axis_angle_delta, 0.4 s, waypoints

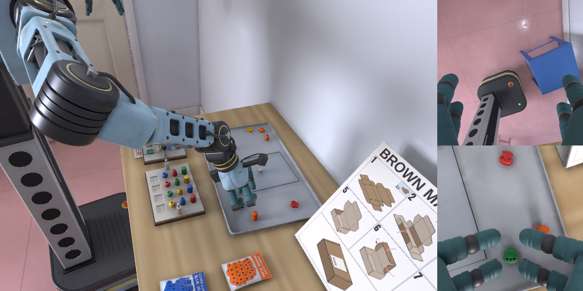R 406 -493 40, 39 -20 -90, -46 -89 0, 16, tips 19 -16 109, 19 16 109, -19 16 109, -19 -16 109. L 276 478 247, 0 0 -100, 92 -38 0, 112, tips 19 66 131, 19 -66 131, -19 -66 131, -19 66 131. Base. Camera 99 -921 660, 34 68 -65, 90 -45 1

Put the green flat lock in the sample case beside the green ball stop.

right position: -0.2 0.1 -2.8; gripper: 1.6; thumb: 0.0 0.0 0.0; index: 0.0 0.0 -0.1; middle: 0.0 0.0 0.0; ring: 0.0 0.0 -0.1
left position: -0.1 0.0 0.0
base: 0.0 0.0 0.0
